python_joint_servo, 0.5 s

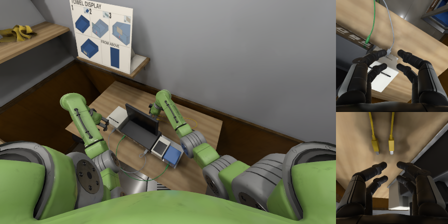R joints -27 14 31 51 50 -100 -116, 536 125 73, 5 39 -92, -99 11 -1, 21, tips 18 -18 146, 18 19 147, -18 18 146, -18 -18 146. L joints 34 -24 76 61 60 -148 -64, 398 415 165, 0 0 -100, 0 100 0, 22, tips 19 19 147, 18 -19 147, -18 -19 147, -18 19 146. Torso joints 825. Base. Camera 103 2 807, 53 0 -85, 0 -100 0
right.servo_j([-0.468, 0.252, 0.549, 0.884, 0.873, -1.751, -2.023])
right.gripper.move(0.021)
right.move_thumb(0.018, -0.018, 0.146)
right.move_index(0.018, 0.019, 0.147)
right.move_middle(-0.018, 0.018, 0.146)
right.move_ring(-0.018, -0.018, 0.146)
left.servo_j([0.599, -0.414, 1.323, 1.061, 1.049, -2.587, -1.121])
left.gripper.move(0.022)
left.move_thumb(0.019, 0.019, 0.147)
left.move_index(0.018, -0.019, 0.147)
left.move_middle(-0.018, -0.019, 0.147)
left.move_ring(-0.018, 0.019, 0.146)
torso.move(0.825)
base.move(0.000, 0.000, 0.000)

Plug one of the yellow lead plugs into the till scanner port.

right.servo_j([-0.465, 0.312, 0.454, 0.755, 0.807, -1.562, -2.167])
right.gripper.move(0.020)
right.move_middle(-0.018, 0.018, 0.147)
left.servo_j([0.600, -0.417, 1.325, 1.060, 1.043, -2.579, -1.128])
left.gripper.move(0.023)
left.move_thumb(0.019, 0.020, 0.147)
left.move_middle(-0.018, -0.020, 0.147)
left.move_ring(-0.018, 0.020, 0.146)
